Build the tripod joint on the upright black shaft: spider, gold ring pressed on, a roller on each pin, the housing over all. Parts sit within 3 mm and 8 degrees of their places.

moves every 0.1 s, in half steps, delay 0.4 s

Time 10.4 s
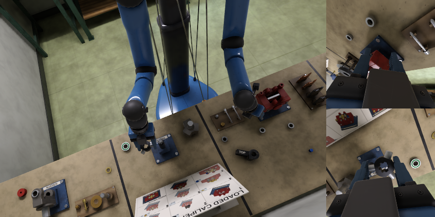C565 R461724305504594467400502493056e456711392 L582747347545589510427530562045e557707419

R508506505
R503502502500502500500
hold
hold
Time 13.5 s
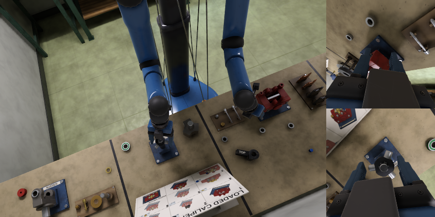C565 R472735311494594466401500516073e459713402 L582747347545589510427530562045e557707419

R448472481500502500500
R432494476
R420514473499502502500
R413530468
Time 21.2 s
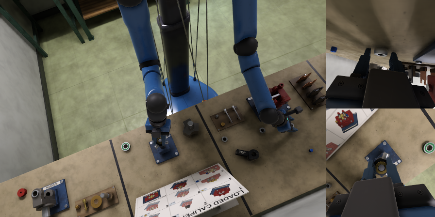C565 R470731310494592462401500515027e459713402 L629767338571571504495500600045e569701409

R500506500502500501510 L500500500499500502460
R500506500502500501508 L501500498500500500460
L501500498500500500460
hold
L500500500500500500460
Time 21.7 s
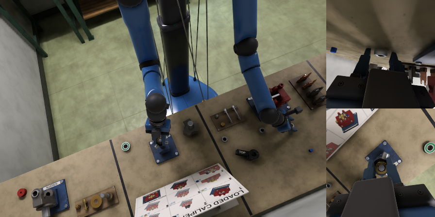C565 R470731310495593462401501515027e459713402 L629768337571571504495500600045e569701409

R499502497
hold
hold
R499496497
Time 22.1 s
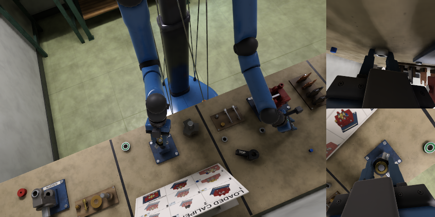C565 R470731310494593463401500515035e459713402 L629768337570571503495500600029e569702409

R499486494
R499482494500500500484
hold
R500496500
hold
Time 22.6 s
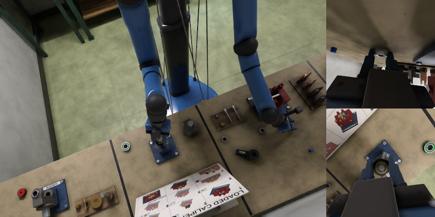C565 R470731310494593463401500515035e459713401 L629768337570571504495500600028e569702409

hold
hold
R500506500
R500518500
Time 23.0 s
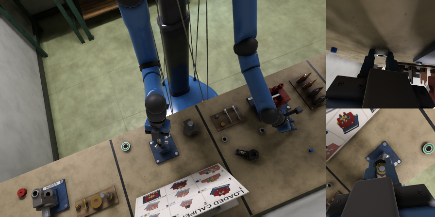C565 R470729309494593463401500515019e460713399 L629768337570571504495500600028e569702409

R500526500
R501536503
R499542502
hold
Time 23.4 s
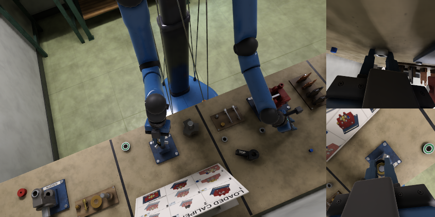C565 R470729309494593463401500515019e460713400 L629768337570571504495500600028e569702409

hold
hold
hold
L498502492
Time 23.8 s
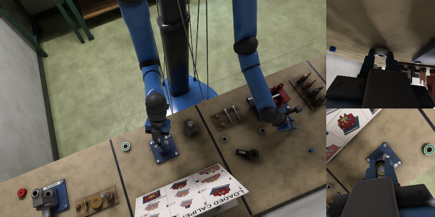C565 R470730309494592460401500515019e459713401 L629767338570571503495501600028e569701409

L498502489
hold
L500502493
hold
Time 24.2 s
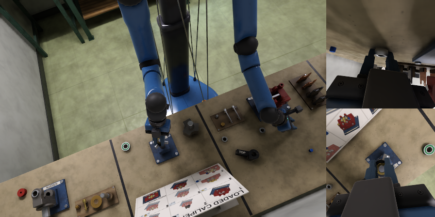C565 R470730309494592460401500515019e459713401 L629767338570571503495501600028e569701409

hold
R500528500 L499490494
R500514500506500499526 L497478493502502501500
R502494501 L487468494501504510500
R502474504504502498500 L474462493500504519500
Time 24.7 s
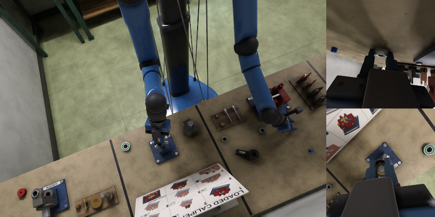C565 R470730309494592460401500515019e459713401 L629768337570571503495501600028e569701408

R509462515503508488500 L453460491498504525500
R517468530503512476500 L431464489497506531500
R520480543504516472500 L413472484497508534500
R525492554507518471500 L400482481499508535500
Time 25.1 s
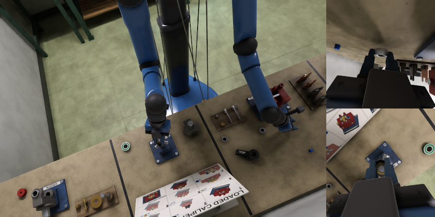C565 R470729309494593463401500515019e460713400 L628763336568573502496500600028e568703410

R530500560509518470500 L394488480498508532500
R536502563509518470500 L393492479499508531500
R542502565509518470500 L391494478499506531500
R547500564511518472500 L391492478498506529500
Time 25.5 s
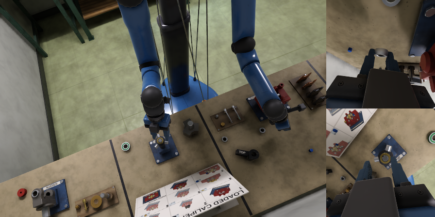C565 R474723315505594465404514524045e459713400 L614755333550587498501502600028e567704412

R549502557514518471500 L393492479498506529500
R552504552516518472500 L394494477498506529500
R554508546517518473500 L390494475498506529500
R556510543516516475500 L390492475498506529500
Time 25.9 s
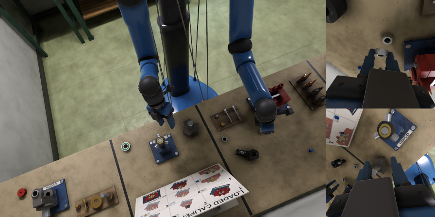C565 R481723329522593470414533539045e457714411 L590753328528596495506504600028e563703410

R552510541515514476500 L392488476498506532500
R546510539514514478500 L392486476498506532500
R534506532511510483500 L392484476497508531500
R521502523508506488500 L394482477498508532500
